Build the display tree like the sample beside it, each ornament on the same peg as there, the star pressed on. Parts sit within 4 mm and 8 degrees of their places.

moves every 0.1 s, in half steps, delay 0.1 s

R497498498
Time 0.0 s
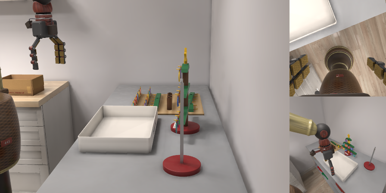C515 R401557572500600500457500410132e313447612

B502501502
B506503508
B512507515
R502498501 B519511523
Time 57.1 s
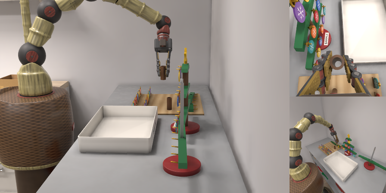C515 R519583659495587450401501511027e432479667

R478464389
R482464390
R485464389
R488464391
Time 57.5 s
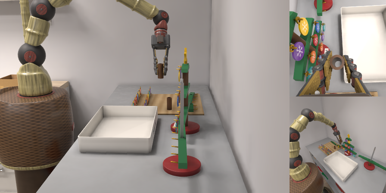C515 R515576636495587451401501511027e425471655

R492464389
R495464389498500499500
R499464389
R504464390
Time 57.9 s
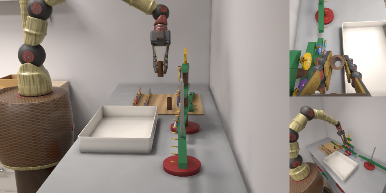C515 R515569613495587451401501511027e421467646

R508464390
R511464390
R516466390
R517464391
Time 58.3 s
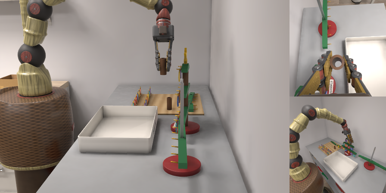C515 R517562590495587451401501511027e421467637

R519466392
R519464392
R519466395
R519466395
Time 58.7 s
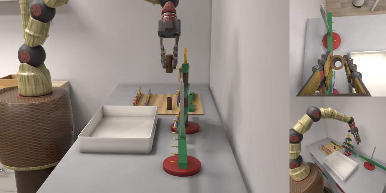C515 R522556567495587451401501511027e425469627

R518470394
R514472392
R513480391
R509484393
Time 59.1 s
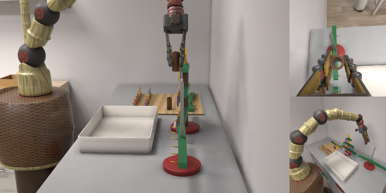C515 R526550543495587451401501511027e430475617

R503492401
R500496413
R498500431
R497500447
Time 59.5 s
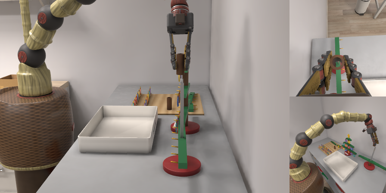C515 R527550522495587451401501511027e435483605

R498500467
R496498481
R497496493
hold
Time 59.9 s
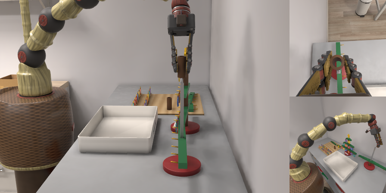C515 R527550515496587451401501511027e437488601

hold
hold
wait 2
R496496507
R494496508
